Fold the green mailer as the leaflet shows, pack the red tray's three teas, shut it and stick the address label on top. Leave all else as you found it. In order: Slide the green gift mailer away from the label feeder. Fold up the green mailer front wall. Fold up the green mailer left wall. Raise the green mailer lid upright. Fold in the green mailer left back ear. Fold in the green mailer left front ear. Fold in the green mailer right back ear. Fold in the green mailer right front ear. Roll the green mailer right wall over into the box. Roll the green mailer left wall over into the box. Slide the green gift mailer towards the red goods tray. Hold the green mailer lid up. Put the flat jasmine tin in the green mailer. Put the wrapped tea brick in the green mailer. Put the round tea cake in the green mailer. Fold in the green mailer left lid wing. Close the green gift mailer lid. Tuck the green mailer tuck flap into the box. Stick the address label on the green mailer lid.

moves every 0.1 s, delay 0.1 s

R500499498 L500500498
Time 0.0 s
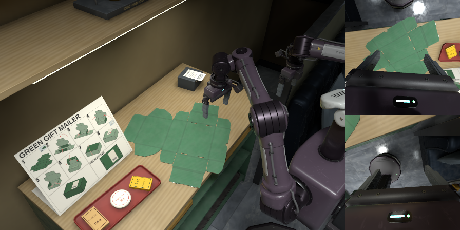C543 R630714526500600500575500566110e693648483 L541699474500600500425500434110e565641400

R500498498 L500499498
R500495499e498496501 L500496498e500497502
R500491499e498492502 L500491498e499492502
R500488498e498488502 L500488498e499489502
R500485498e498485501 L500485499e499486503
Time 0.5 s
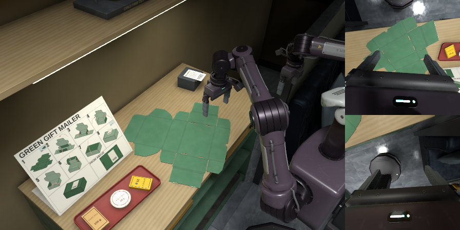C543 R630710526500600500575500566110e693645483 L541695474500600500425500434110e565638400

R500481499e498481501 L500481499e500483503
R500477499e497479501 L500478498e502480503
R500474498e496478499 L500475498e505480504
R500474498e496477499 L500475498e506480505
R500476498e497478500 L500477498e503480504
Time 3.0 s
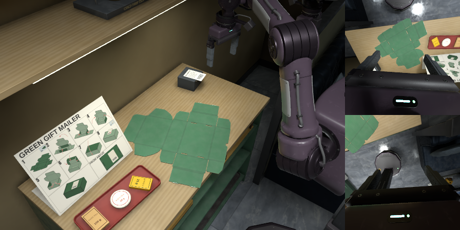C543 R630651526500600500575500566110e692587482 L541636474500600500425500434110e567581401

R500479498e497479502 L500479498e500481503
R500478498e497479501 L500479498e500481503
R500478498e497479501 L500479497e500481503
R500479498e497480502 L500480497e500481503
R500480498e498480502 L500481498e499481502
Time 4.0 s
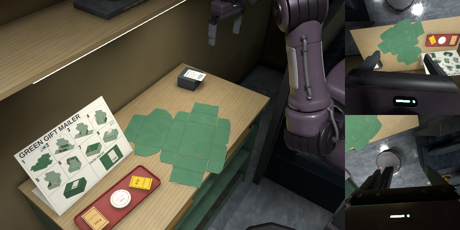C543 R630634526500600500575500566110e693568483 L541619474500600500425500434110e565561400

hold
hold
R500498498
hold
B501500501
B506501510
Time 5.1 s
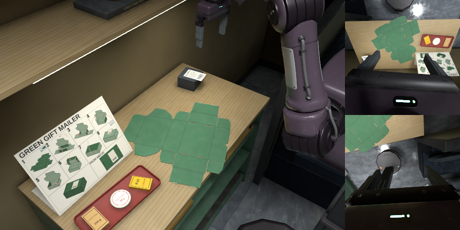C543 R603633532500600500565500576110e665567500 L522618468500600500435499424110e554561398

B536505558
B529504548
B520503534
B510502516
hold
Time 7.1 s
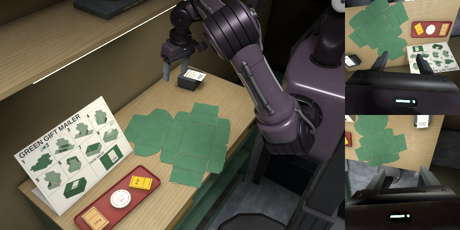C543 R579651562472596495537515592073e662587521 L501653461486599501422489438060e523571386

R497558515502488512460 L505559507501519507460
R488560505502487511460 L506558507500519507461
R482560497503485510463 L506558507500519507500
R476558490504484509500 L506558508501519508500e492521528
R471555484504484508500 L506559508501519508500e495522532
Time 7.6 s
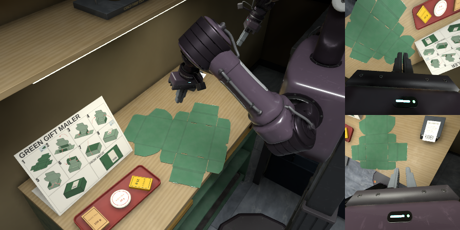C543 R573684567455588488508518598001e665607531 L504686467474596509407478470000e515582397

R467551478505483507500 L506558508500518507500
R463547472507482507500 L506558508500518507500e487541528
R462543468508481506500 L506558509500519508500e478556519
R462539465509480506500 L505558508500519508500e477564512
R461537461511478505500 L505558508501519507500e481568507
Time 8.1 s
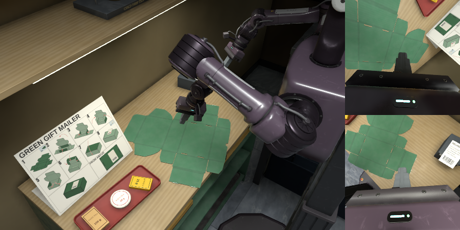C543 R553711554449584480472506596000e656640539 L507719473466592520406465504000e506607410

R460534459513477505500 L505554507500518507500e487564502
R461531458515475504500 L503533503500511505500e494541500
R464529460518473504500 L501510499e498515499
R468525465522472504500
R473522471524471503500
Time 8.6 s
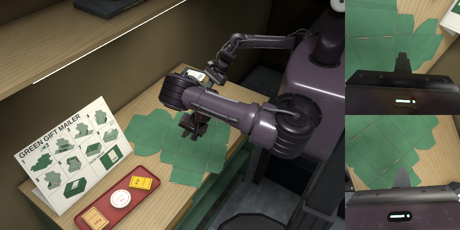C543 R531729532453586480431477569000e637663537 L509738476464589527412458523000e503625410

R478519479525472502500
R481515486524475502500
R490508492515485501500
hold
hold
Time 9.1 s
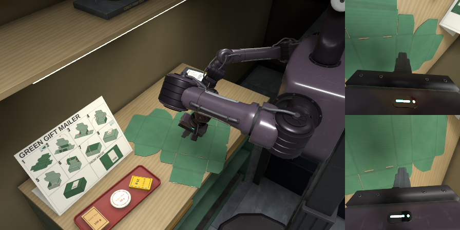C543 R521738524456589494412458523000e627668536 L509738476464589527412458523000e503625410

hold
R500499499
hold
hold
L500499497
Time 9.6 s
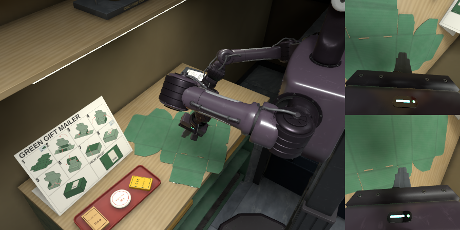C543 R522738524455589494412458523000e627668536 L509738476464589527412458523000e503625410

hold
hold
hold
R502514498 L502515499e498519499
R503529498 L503530499e499534498
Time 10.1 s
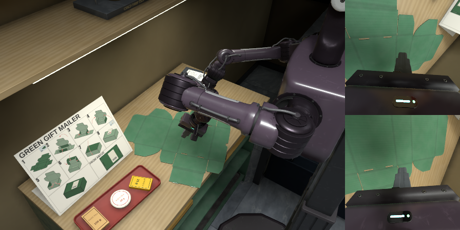C543 R522740524455589494412458523000e627669535 L509740475464589527412458523000e502628409

R503535499 L503535498e499537496
R503534499 L502534498e502534497
R503531498 L502532498e503533495
R503529499 L502529499e505530496
R502525499 L502525498e505526496
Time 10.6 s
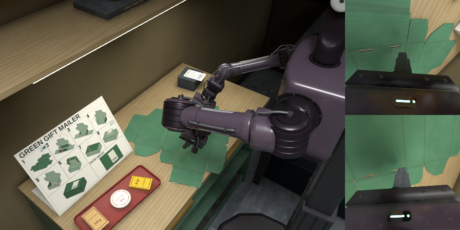C543 R523760524456589494412458523000e627674532 L510760475464589527412458523000e504647407

R501522498 L501521498e505523495
R500515499 L500515498e504515497
R502508497 L501509498501501500500
R513503488500503500500 L506503492500504500500
R525502478500506500500 L512502484500507500500e494500488
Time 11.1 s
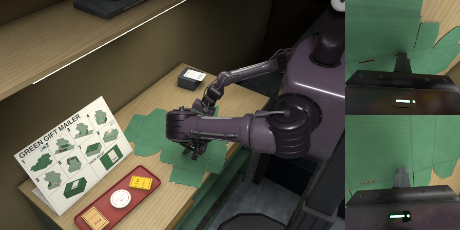C543 R525766523455589495413457525000e628677530 L511766474464589528413457525000e505653405

R531503473500508499500 L514502480500508500500e493504481
R532503471500508499500 L515502478499508499500e493505479
R532503471499508499500 L514503479499509499500e494505479
R531503473499508499500 L514503480500509499500e495505479
R530503473499508499500 L515503479500508499500e496505478
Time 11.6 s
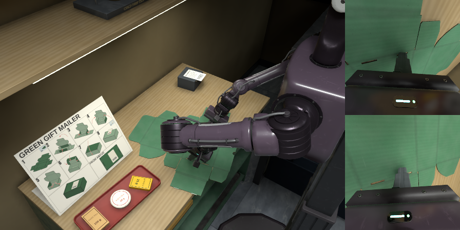C543 R540766509454589503418457538000e641675529 L518766465469589534418457538000e501654394

R531503472499509499500 L515503479499508499500e497505479
R532503471499509499500 L515503480499509499500e498505480
R531503472499508499500 L515503480499509500500e498504480
R532503472500508499500 L515503479499509500500e499504479
R530503474500507499500 L514503480499508499500e499503480
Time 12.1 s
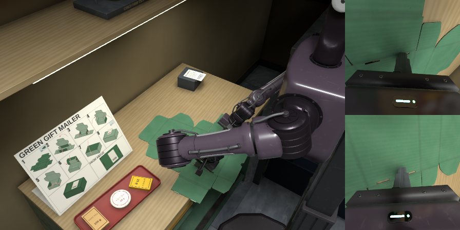C543 R556766496455589510426456551000e651673527 L525766456474589538426456551000e499656382

R520503483499504499500 L509503486499505499500e500503488
hold
R503503497 L502502497
hold
R502498498500500499500 L502500498
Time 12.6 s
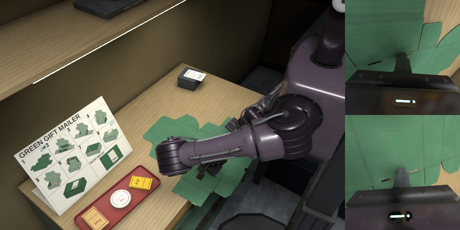C543 R560766492456589511428457554000e653673526 L527766452476589539428457554000e499657379

R506483497501498501500 L502489499500500499500e500501489
R511468497502495504500 L502479503499500498540e500501485
R522474497505489509500e519471509 L503482513496499494540e501502500
R533489497508483513500e523472504 L504491522494498491540e503505518
R538496499509480516500 L504497528492497489540e505507529
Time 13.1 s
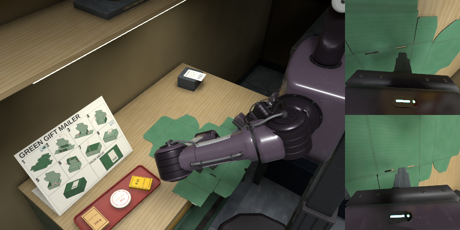C543 R572756490441581508426442535000e660661530 L528759459485593532423469555002e500658378

R539497499510480517500 L504499529492496489540e507507534
R540497497510480517500 L504502525493497490540
R539498494510479518500 L503505519495498492537
R535501489507480519500 L502510510497499495500
R529504484503481519500 L501513502
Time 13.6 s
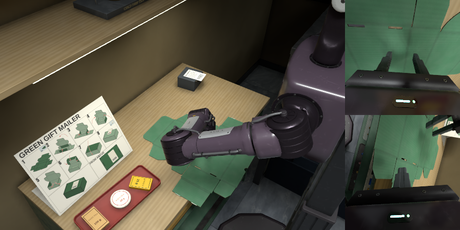C543 R590756488419559494441419501000e666653530 L530762470498598522417486554060e504662392

R522507479499481519500 L500512498
R517510475496481519500 L500509499
R515512473495482519500 L500505499
R514513473494482519500
R509516476494485518500
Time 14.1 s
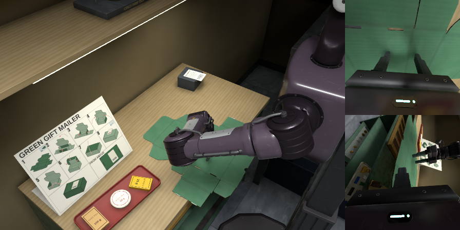C543 R600762475412525461476403492000e667668521 L530765470499598522417487554060e505663393

R503519479494489517500
R494521483494493514500
R486521487495498510500
R478513491497500505500
R472504494
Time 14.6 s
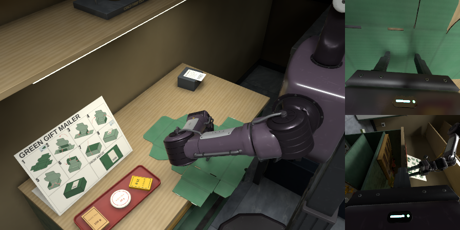C543 R595772467413500450500400500000e660689501 L530765470499598522417487554060e505663393

R469500497
R472498496
R484490496
R496481498
R500477500
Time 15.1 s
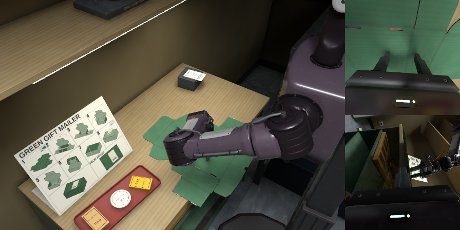C543 R584766466413501450499400500000e657687508 L530765470499598521417487555060e505663393

R498476501
R494478503501500499500
R491479505502500497500
R488481507504500493500
R485484507507500490500
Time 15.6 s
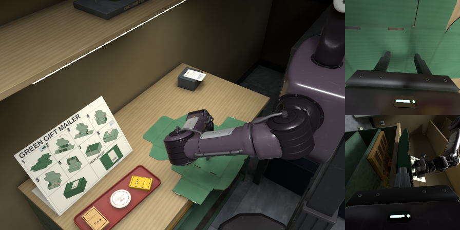C543 R581757468414509450492400496000e658675521 L530764470499598521417487554060e505663393

R483487508508500488500
R482489509508500487500
R481492509508500487500
R480495510508500486500
R479499511509500485500
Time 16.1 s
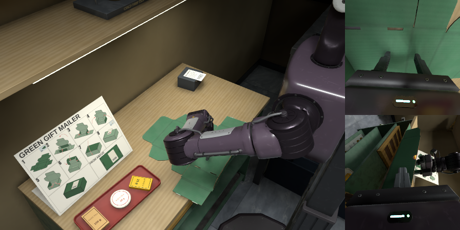C543 R572753474420538454466408481000e656660533 L529765471499598521417487554059e505663393

R479503511510500484500
R480507510510500484500
R483510510509500485500
R490507507506500490500
R496501504502500498500
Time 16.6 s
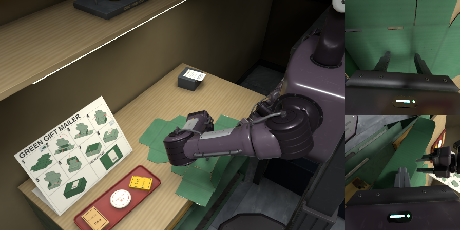C543 R564756478434565461444424468000e653657536 L529765471499598522417487554060e505663393

R505493497497501507500
R513484491492501515500
R518479489490500517500
R519477489491500517500 L501499497
R518475488493500514500 L501480496
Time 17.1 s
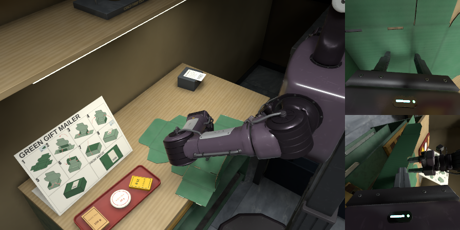C543 R570747474422542455463409479000e657654535 L530765470498598522417487554060e505663393

R516474490493501510540 L499461493501500502475e489481492
R506482504486503499540 L493461479502503506500
R495492519479505488540 L488473463502507509500
R490495527477505484540 L484482453502509511500
R490495528477505483540 L482486449502509512500
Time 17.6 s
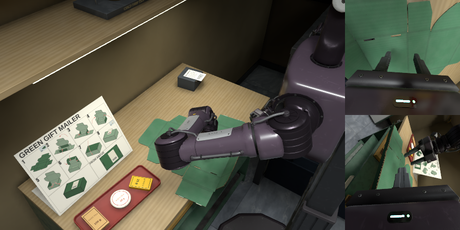C543 R571738482421534448454412514015e659648536 L524748453487596526426473562036e498653378

R490495528477506483540 L483487448502509512500e496479448
R490495527477506484528 L485487450503509512500e502478445
R491496525479505485500 L491492457505509511500e509483442
R493496522481504486500 L497498464507509510500e515488443
R493496520483504488500 L500502470509509508500e521493447
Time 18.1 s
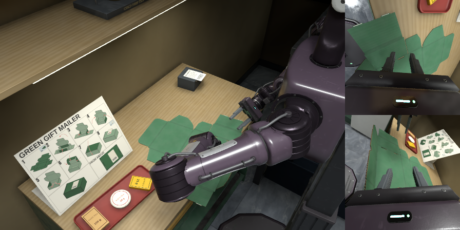C543 R567736495425534443436439547050e658644538 L518744431474589536443455569035e500643346

R493496518485504489500 L504505476511509507500e525503454
R494496516486504489500 L506508479512509506500e525508463
R493496517485504489500 L507510479513510507500e525510468
R492496522482504487500 L509512476517513508500e527510470
R491494526478505485500 L512514470520515510500e527512475
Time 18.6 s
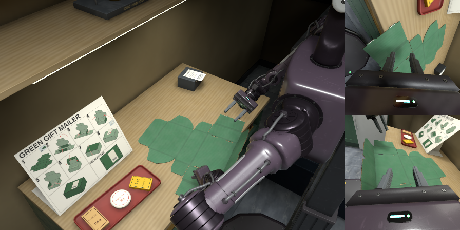C543 R562734506428532438431473567050e657644538 L521749419473574561463433565035e515646325

R490494528477506484500 L514514467521515511500e522514483
R490494527477506483500 L515515469521515510500e516520493
R489493528477505483500 L513516476521515509500e511527502
R489494528477505484500 L510517486522514507500e508539513
R489494528477506484500 L506518502523512505500
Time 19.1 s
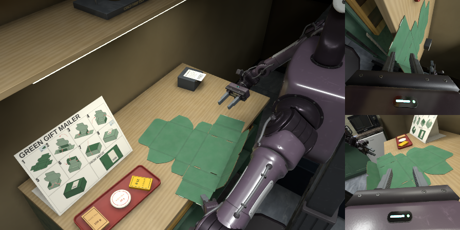C543 R556730522430525433438527574050e652650539 L528757405484539591492408538035e523659323

R490494526478506484500 L503517514523511503500
R492495522482504487500 L501515516519509502500e527552525
R495496518485503490500 L500513513516507502500e535546522
R495495516487503490500 L500512511514506502500e543546527
R496496511491503493500 L501510506509504501500e536534523
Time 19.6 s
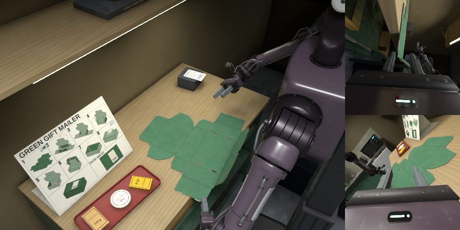C543 R551727535430518431457566561050e646655539 L528766413501501600500400501035e539688338

R498498504496501497500 L502506499
hold
hold
R501500498
hold
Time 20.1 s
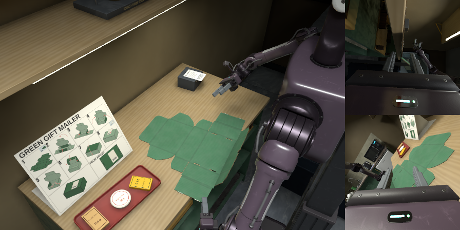C543 R551728536430518431458568560050e645656539 L529767412501500600500400500035e544691340

hold
R502499498 L500499501
hold
hold
L501500501
L502500511501499500500
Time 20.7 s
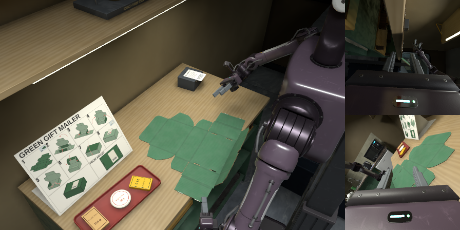C543 R552728535430518431458568560050e646656539 L528767413501501600500400501035e543691340

L504500523501497500500e496500503
L505500528500496500500
L505499527500496500500
L505499528500496500500
L505500525500496500480
